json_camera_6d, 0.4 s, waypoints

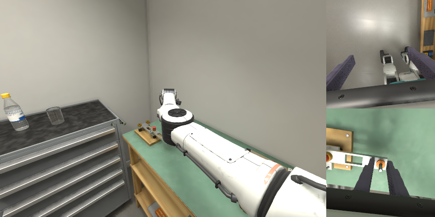R 23 168 760, -2 90 44, 63 35 -69, 29. L -343 192 160, 0 91 42, 77 -27 58, 128. Base. Head -40 25. Camera 560, 0 -91 -42
{"right": {"position": [0.023, 0.168, 0.760], "rotation": [0.775, -0.267, 0.573, 0.632, 0.349, -0.692], "gripper": 0.029}, "left": {"position": [-0.343, 0.192, 0.160], "rotation": [-0.642, -0.325, 0.694, 0.767, -0.272, 0.582], "gripper": 0.128}, "base": [0.000, 0.000, 0.000], "head": [-0.696, 0.437]}

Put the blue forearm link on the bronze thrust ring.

{"right": {"position": [0.032, 0.134, 0.737], "rotation": [0.794, -0.256, 0.552, 0.608, 0.358, -0.709], "gripper": 0.029}, "left": {"position": [-0.343, 0.192, 0.160], "rotation": [-0.642, -0.325, 0.694, 0.767, -0.272, 0.582], "gripper": 0.128}, "base": [0.000, 0.000, 0.000], "head": [-0.695, 0.437]}
